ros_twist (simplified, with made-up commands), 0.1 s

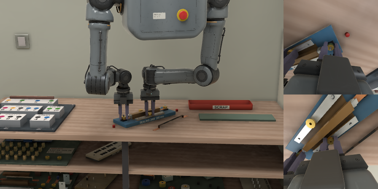R 332 -33 45, 0 0 -100, -13 -99 0, 22. L 307 110 44, 0 0 -100, 20 98 0, 22. Base. Camera -1661 488 713, 94 -23 -27, -24 -97 -1

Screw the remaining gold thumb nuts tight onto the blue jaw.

right_twist: {linear: {x: -0.003, y: -0.003, z: -0.001}, angular: {x: 0.01, y: -0.01, z: -0.09}}
right_gripper: {position: 0.037}
left_twist: {linear: {x: -0.001, y: 0.004, z: -0.001}, angular: {x: 0.00, y: 0.00, z: -0.10}}
left_gripper: {position: 0.037}
cmd_vel: {linear: {x: 0.000, y: 0.000}, angular: {z: 0.00}}
